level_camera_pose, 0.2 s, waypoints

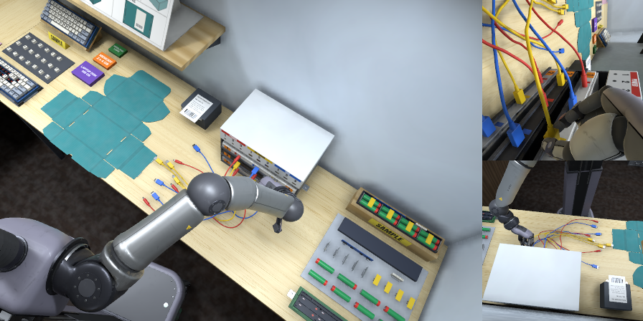R 151 994 412, 32 83 46, -81 0 58, 2, tips 13 29 104, 13 50 104, 6 38 52, -8 36 47. Base. Camera 1130, 5 89 45, 100 -5 0
R538748353532583546419500558002t500500500i500500500m500500500r500500500 B500500500

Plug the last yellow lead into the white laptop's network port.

R538749353537577551419500558000t504531483i507470482
